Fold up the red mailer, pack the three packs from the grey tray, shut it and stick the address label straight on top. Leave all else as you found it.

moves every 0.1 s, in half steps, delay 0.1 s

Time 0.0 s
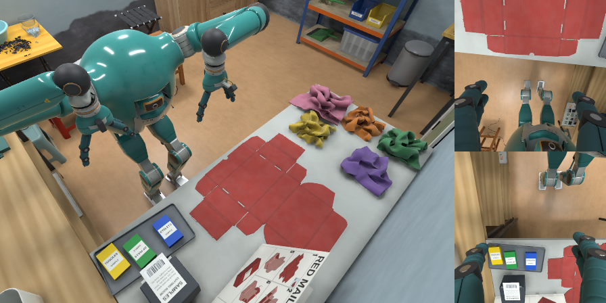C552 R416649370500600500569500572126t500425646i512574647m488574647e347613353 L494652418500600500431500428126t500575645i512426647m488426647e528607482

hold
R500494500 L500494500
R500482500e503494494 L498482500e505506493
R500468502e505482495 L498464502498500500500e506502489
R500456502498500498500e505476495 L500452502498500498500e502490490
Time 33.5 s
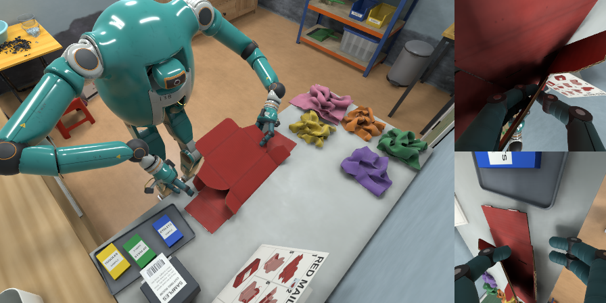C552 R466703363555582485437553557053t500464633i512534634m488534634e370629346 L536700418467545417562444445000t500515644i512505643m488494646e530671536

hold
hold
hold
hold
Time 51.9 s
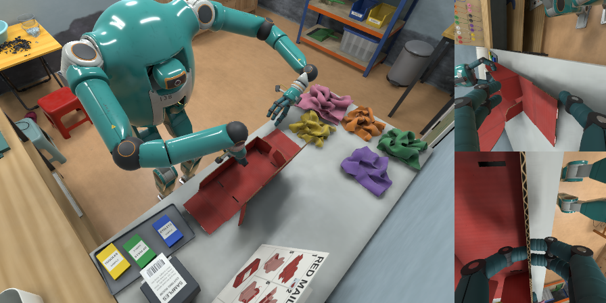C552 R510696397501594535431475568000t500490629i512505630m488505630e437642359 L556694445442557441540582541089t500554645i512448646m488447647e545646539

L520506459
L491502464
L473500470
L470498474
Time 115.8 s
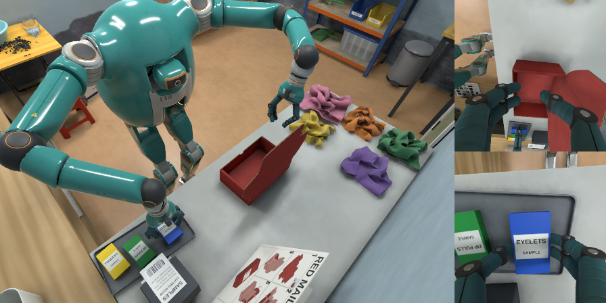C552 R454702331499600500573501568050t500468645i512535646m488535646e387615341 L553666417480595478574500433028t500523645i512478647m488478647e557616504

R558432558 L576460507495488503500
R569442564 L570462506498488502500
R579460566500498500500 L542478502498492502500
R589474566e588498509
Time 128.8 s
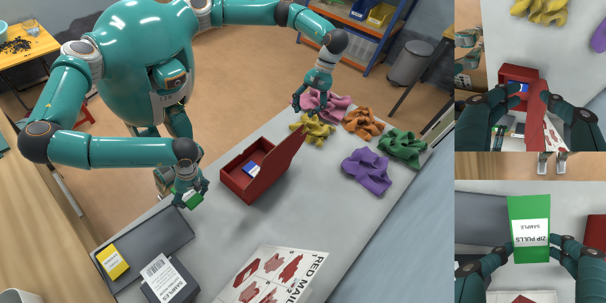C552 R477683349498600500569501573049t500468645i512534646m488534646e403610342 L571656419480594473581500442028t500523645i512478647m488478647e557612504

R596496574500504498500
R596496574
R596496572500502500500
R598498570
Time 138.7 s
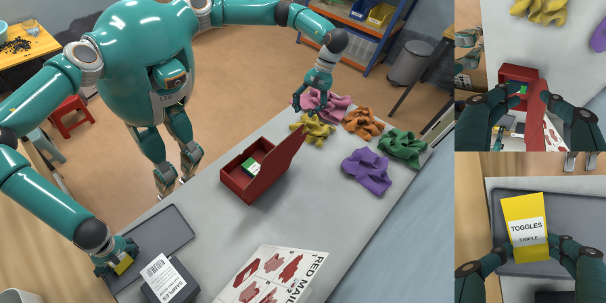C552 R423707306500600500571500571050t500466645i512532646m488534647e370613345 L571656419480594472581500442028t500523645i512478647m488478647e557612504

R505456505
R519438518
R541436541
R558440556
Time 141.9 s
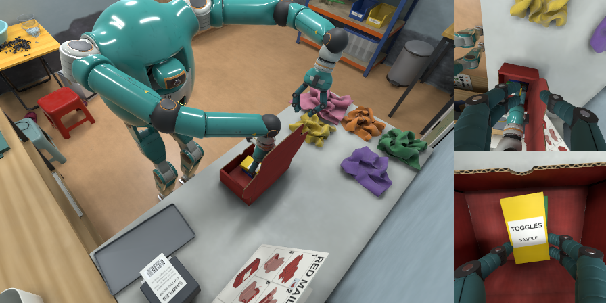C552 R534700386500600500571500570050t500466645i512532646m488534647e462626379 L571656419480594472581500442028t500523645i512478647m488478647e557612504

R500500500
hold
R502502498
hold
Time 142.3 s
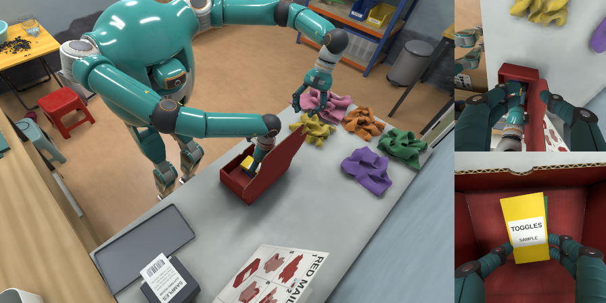C552 R534700386500600500571500570050t500466645i512532646m488534647e461626379 L571656419480594473581500442028t500523645i512478647m488478647e557612504

R500500500
hold
hold
hold
R500500500
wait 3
Rt500518496i500485497m500485498 Lt500504500i500496500m500496500
Rt500507499i500494499m500494499 Lt500512500i500488500m500488500
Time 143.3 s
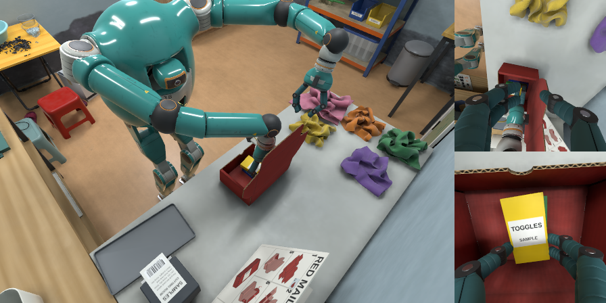C552 R534700386500600500571500570050t500466645i512532646m488534647e462626379 L571656419480594472581500442028t500523645i512478647m488478647e557612504

Rt500499500i500501500m500501500 Lt500516500i500484500m500484500
Rt500498500i500502500m500502500
Rt500498500i500503500m500503500
Rt500497500i500504500m500504500
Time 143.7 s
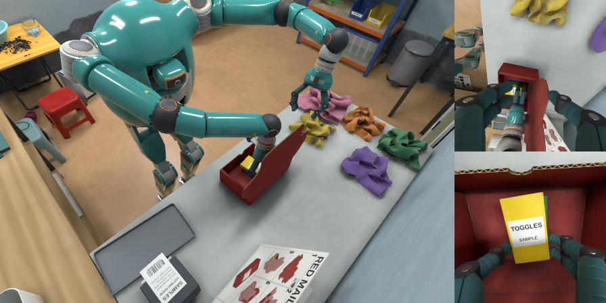C552 R534700386500600500571500570054t500464645i512534646m488536647e462626379 L571656419480594472581500442057t500538645i512464647m488464647e557612504

Rt500497500
Ri500503500m500501500
Ri500502500
hold
R500498500i500501500
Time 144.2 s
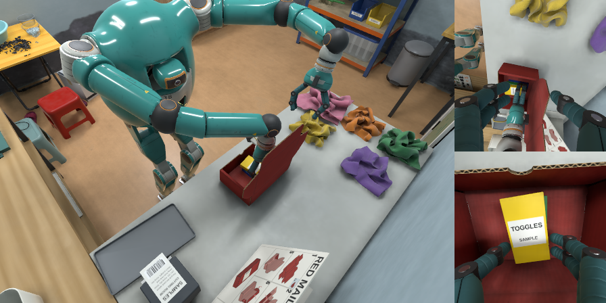C552 R534700386500600500571500570061t500461645i512538646m488539647e462626379 L571656419480594472581500442061t500540645i512461647m488461647e557612504

R494482499
R488462498
R472442497
R456430497
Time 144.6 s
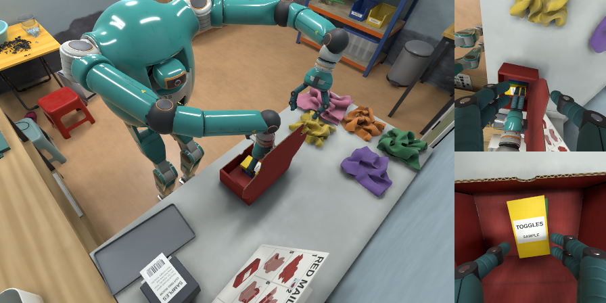C552 R532694385500600500571500570061t500461645i512538646m488539647e460624376 L572656419480594472581500442061t500540645i512461647m488461647e557612504

R446422495t500499500
R444422493502498500500e455448448
R454436477501478496500
R464448456500452490500
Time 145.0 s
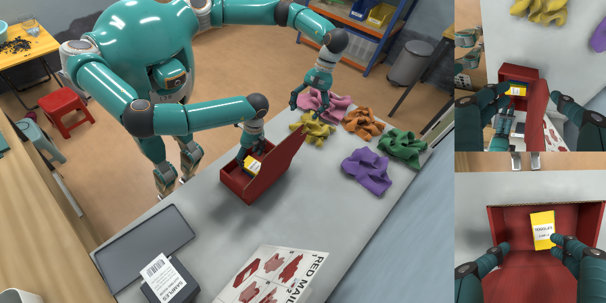C552 R521678384502600500569499572062t500460645i512538646m488539647e451614364 L571656419480594472581500442061t500540645i512461647m488461647e557612504

R468456445499440485500
R471458441499438484500 L500500498
R471458441499436484500 L500500488
R471458441499436484500 L502502478
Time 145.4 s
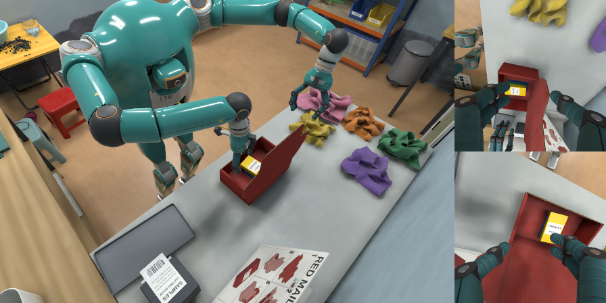C552 R514668372513599502531494595062t500460645i512538646m488539647e437609353 L572656419480594472581500442061t500540645i512461647m488461647e557612504

R471458441499438485500 L503504472
R473458442499438485500e441488476 L504504470
R473456442499436484500 L504502470
R473458442499438484500 L503502472
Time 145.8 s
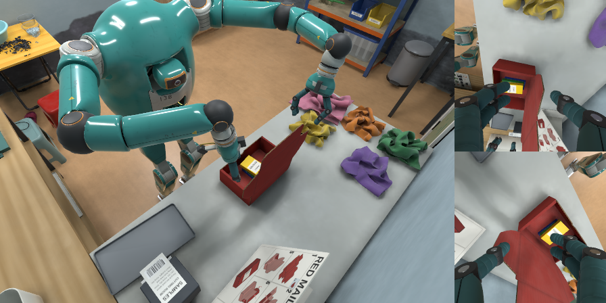C552 R508659360523597510483494598062t500460645i512538646m488539647e423607347 L572657412480594473581501442061t500540645i512461647m488461647e556613498

R484470446499444485500 L503504472
R503482454498452487500 L506504471
R538508465498468491500 L506504471
R566530476499486496500 L503502472
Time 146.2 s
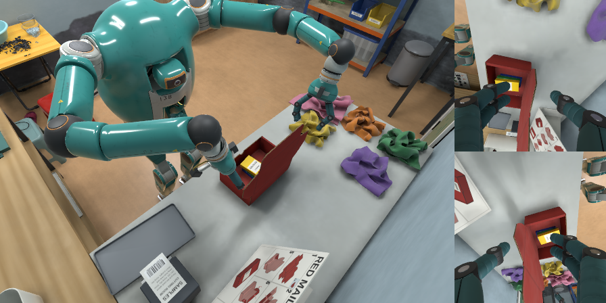C552 R507653349528594519447499585062t500460645i512538646m488539647e416608345 L573657406480594473581501442061t500540645i512461647m488461647e555613490

R553530490 L503502482
R521512498498500500500
hold
R498498500
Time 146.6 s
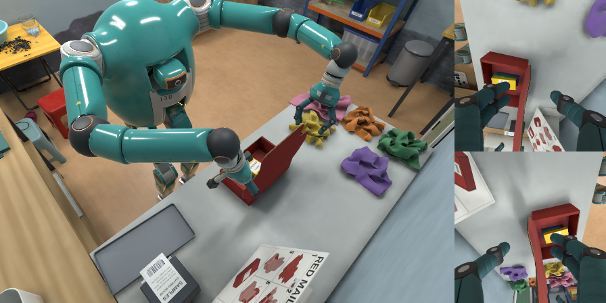C552 R515657346528594520444499583062t500460645i512538646m488539647e426611348 L574657403480594473581501442061t500540645i512461647m488461647e554613486

R500500500500500500500 L500502500
hold
hold
L500502502
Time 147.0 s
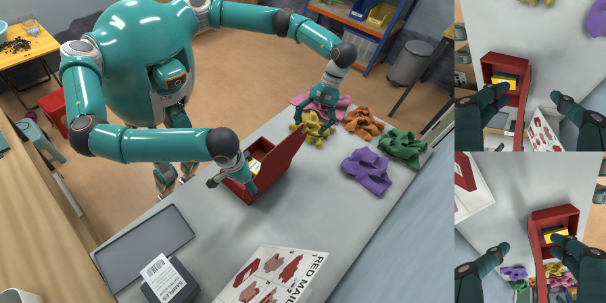C552 R515657346528594520444499583062t500460645i512538646m488539647e426611348 L573658403480594472581500442061t500540645i512461647m488461647e554613486

R500500500
hold
hold
R504510501500496500500t500505500i500495500m500495500 L499510496t500495500i500505500m500505500
R507518504500492500500 L495518493500502500500
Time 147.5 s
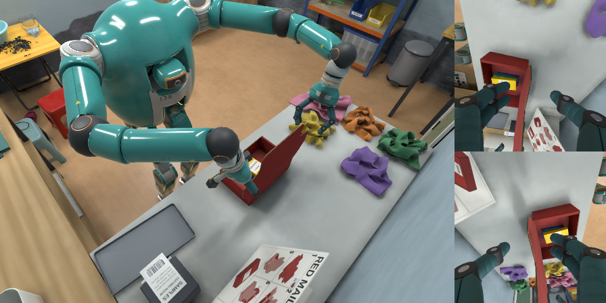C552 R515657346528594520444500583062t500460645i512538646m488539647e426611348 L573658403480594472581500442061t500540645i512461647m488461647e554613486

R507518504t500505500i500495500m500495500 L495520495t500495500i500505500m500505500
R504512501t500505500i500495500m500495500 L496514497t500495500i500505500m500505500
R502512502t500505500i500495500m500495500 L496512497t500495500i500505500m500505500
R502512502t500505500i500495500m500494500 L497510495t500496500i500505500m500505500
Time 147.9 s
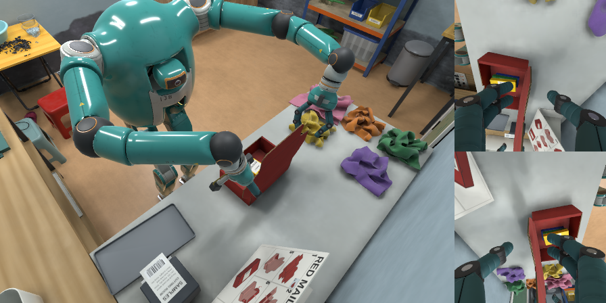C552 R516661347527594521441500581051t500465645i512533647m488534647e428613348 L573661402480594473581500441050t500534645i512467647m488467647e554615486

R504512503t500505500i500495500m500494500 L499510496t500496500i500505500m500505500
R504510503t500505500i500495500m500494500 L498510498t500496500i500505500m500505500
R504510503t500505500i500495500m500494500 L498510498t500496500i500505500m500505500
R502510502t500505500i500495500m500494500e502498500 L496510497t500496500i500505500m500505500
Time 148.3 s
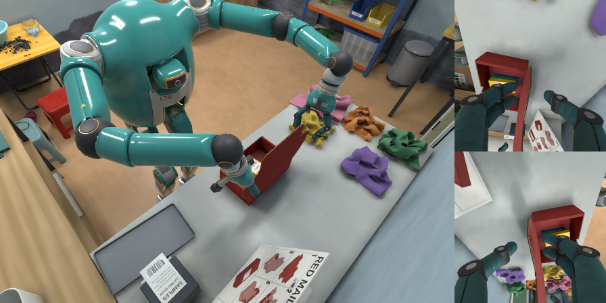C552 R517663348527594521441499581038t500472645i512527647m488527647e428614349 L572664401480594473581500441039t500529645i512472647m488472647e554616485

R502510500t500505500i500495500m500494500 L496510497t500496500i500505500m500505500
R504508501t500505500i500495500m500494499 L498510498t500496500i500505500m500505500
R504512503t500504500i500495500m500494499 L499510496t500496500i500505500m500505500
R502512502t500504500i500495500m500494500 L499510496t500496500i500505500m500505500
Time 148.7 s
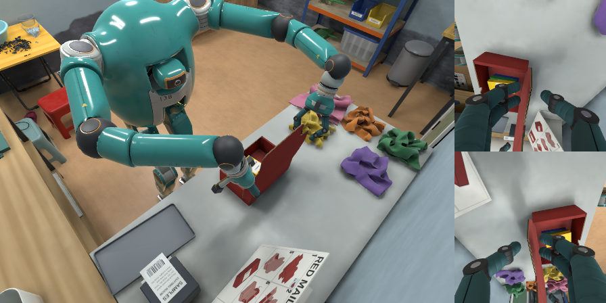C552 R518665348527594521441500581026t500478645i512521647m488520647e429614349 L572666401480594473581500441029t500524645i512478647m488478647e554617485

Rt500504500i500495500 L498506498t500496500i500505500m500505500
Rt500504500i500495500m500496500 Lt500496500i500505500m500505500
Rt500504500i500495500m500495500 Lt500496500i500505500m500505500
Rt500504500i500495500m500495500 Lt500496500i500505500m500505500
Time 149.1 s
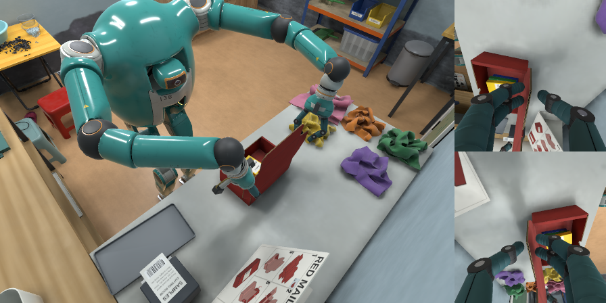C552 R518667348527594521441499581015t500483645i512516647m488514647e429615349 L571667400480594473581500441018t500519645i512484647m488484647e554618484

Rt500504500i500495500m500495500 Lt500496500i500505500m500505500
Rt500504500i500495500m500495500 Lt500496500i500505500m500505500
Rt500504500i500495500m500495500 Lt500496501i500505500m500506500
Rt500504500i500495500m500495500 Lt500496501i500505500m500501500
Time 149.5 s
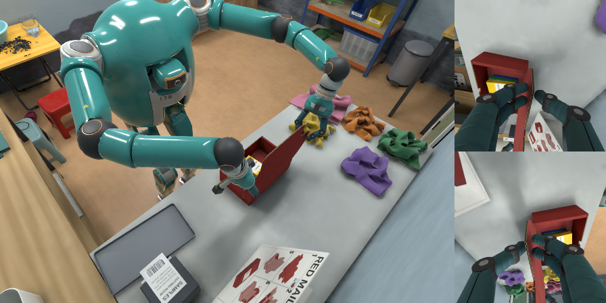C552 R518667348527594521441500581005t500487645i512510647m488509647e429615349 L571667400480594473581500441008t500514645i512490647m488489647e554618484

Rt500505498i500496498m500495498 Lt500495500i500505500
R500500502500504500500t500516492i500489494m500486493 L500500502500496500500t500494500
R492500511500524500500t500526484i500481489m500478487 L490500510500476500500t500494497i500504498m500506498
R484500519498548498500t500528481i500480488m500476485 L478500516500452500500t500483491i500514493m500516493
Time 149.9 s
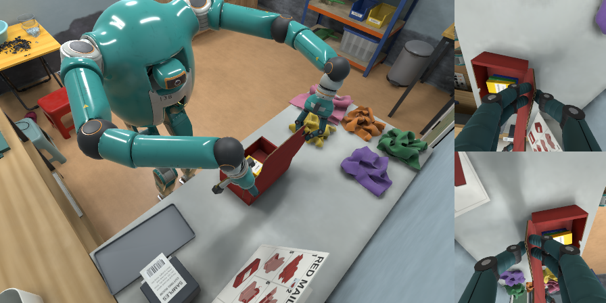C552 R518667348527594520442499581000t500490645i512505645m488507647e429615349 L571667400480594472581500442001t500510646i512494647m488490647e554618485

R482498527498560498500t500528482i500480489m500475486 L472502519498442500500t500473482i500522487m500524487
R484500529498560498500m500475486e470482488 L470502517498442500500t500471480i500523486m500526486
R488500530498560498500i500481490e481480494 L471502513498440500500t500471481i500522487
R492500531501562496500e494484499 L470502508498440500500
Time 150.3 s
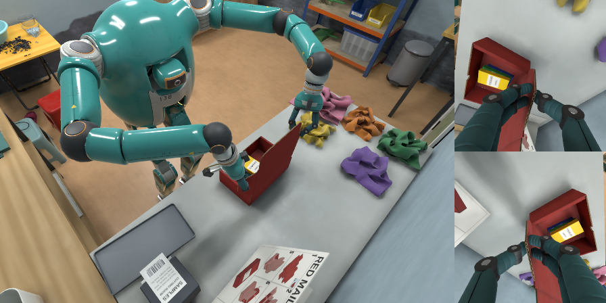C552 R515667353534594506478502597000t500491644i512504645m488506646e421613346 L566667404493594466597499477000t500508645i512496646m488492646e556617497

R496500532501562496500 L469502504498440500500
R500504533501562496500 L467504500498440502500
R506502534501562496500 L468502496496440501500
R510500533501562496500 L469504492498440502500
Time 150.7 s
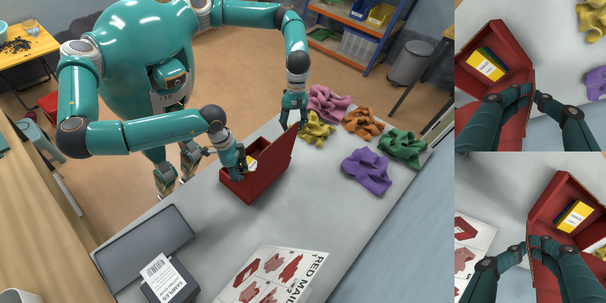C552 R513667359535593490523502597000t500491644i512504645m488506646e421610346 L560668405510593465598498522000t500508645i512496646m488493646e557615500

R512502531501560496500 L469504490498440502500
R513502529501560496500 L470504486498440500500
R517500528501560496500e556496527 L473504482498442500500
R520500524501554496500e553496529 L477502481496448501500i500524486m500522488
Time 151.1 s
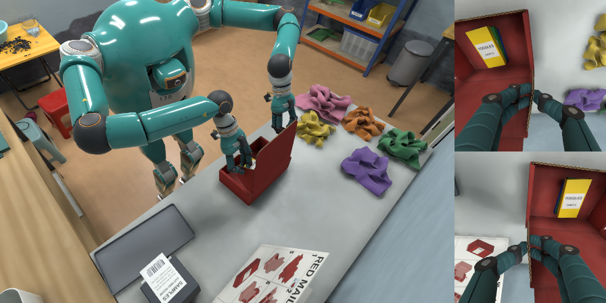C552 R515668365530592475564501577000t500491644i512505645m488505646e430611350 L555668404525592470578499563000t500508645i512496646m488494646e556615494

R513500515500532498500 L486502489498468502500
Ri500479488m500478487 L493502495
hold
hold
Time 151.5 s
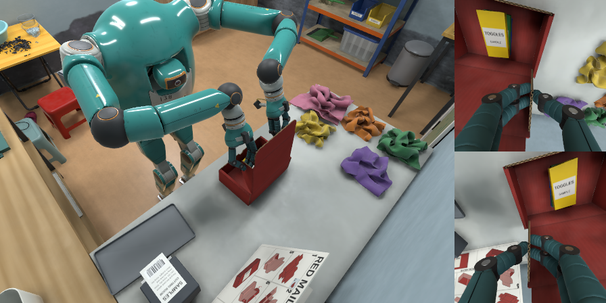C552 R517668368524592468582499558000t500491644i512505646m488504646e437610353 L552668402532592475560501580000t500508645i512495646m488495646e555616488

R500502508498498500500 L489504496500500500500
R497504514496498497500 L483506495498500498500
R493508517495498495500 L480510500495500495500
R490512518493498493500 L478514508493502493500i500526485m500519490
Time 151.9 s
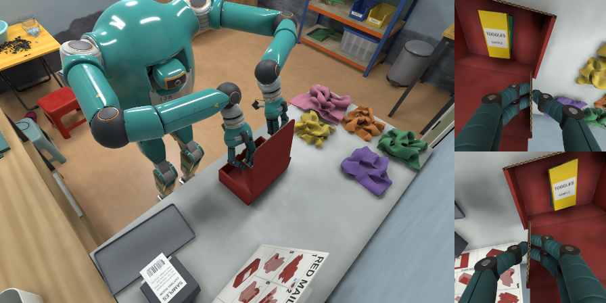C552 R517669369525591467582499558000t500491644i512506646m488503646e437610353 L551669401533591475559501581000t500509645i512495646m488496645e554616487

R486518522490498490500i500477487m500480488 L475522515492504490500e499564516
R481524525486496487500 L474528519488504487500e493602523
R475532526484490487500 L475534526487508485500e493586535
R469536521482484488500 L478538528487516483500e495556546
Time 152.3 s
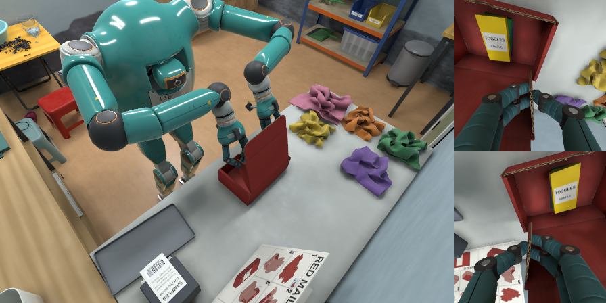C552 R513672372532586460581497558000t500491644i512506646m488503645e435612352 L547672405540586467559503580000t500509645i512494647m488497645e554628491

R466542516480474490500 L482544531490526480500e495554556
R467544512479470494500 L486546530494530478500i500527483m500517491e490560561
R480530508486480497500 L492532519499520485500e490542541
Ri500476486m500481490 L499512506e495514515
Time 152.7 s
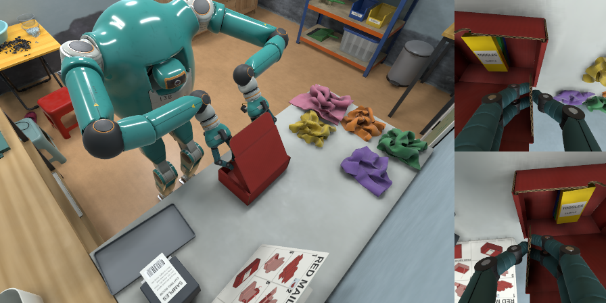C552 R506680376547575454570500571000t500491644i512506646m488503645e430617350 L543679411546575453572500570000t500509645i512494647m488496645e553640503

Le500504502
hold
R500504500
L500500500500500500500
